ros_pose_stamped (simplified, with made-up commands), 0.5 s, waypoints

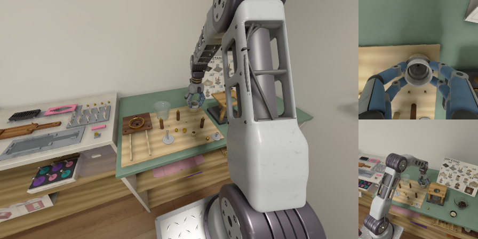R 896 -130 862, 0 0 -100, 0 -100 0, 45, tips 18 -30 147, 18 31 147, -18 31 147, -18 -30 147. Head -18 43. Camera 315 164 1313, 70 -23 -68, -31 -95 0
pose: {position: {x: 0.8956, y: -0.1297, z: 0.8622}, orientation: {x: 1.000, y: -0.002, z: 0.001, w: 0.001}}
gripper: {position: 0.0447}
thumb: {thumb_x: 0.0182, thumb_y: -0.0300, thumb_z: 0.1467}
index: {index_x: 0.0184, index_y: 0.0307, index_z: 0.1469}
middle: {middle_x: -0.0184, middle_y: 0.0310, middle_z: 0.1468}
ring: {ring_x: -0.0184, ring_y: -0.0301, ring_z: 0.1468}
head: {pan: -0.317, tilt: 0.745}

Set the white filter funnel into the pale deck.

pose: {position: {x: 0.8956, y: -0.1297, z: 0.8813}, orientation: {x: 1.000, y: -0.002, z: 0.001, w: 0.001}}
gripper: {position: 0.0271}
thumb: {thumb_x: 0.0182, thumb_y: -0.0132, thumb_z: 0.1419}
index: {index_x: 0.0184, index_y: 0.0056, index_z: 0.1389}
middle: {middle_x: -0.0184, middle_y: 0.0059, middle_z: 0.1388}
ring: {ring_x: -0.0184, ring_y: -0.0051, ring_z: 0.1388}
head: {pan: -0.319, tilt: 0.744}
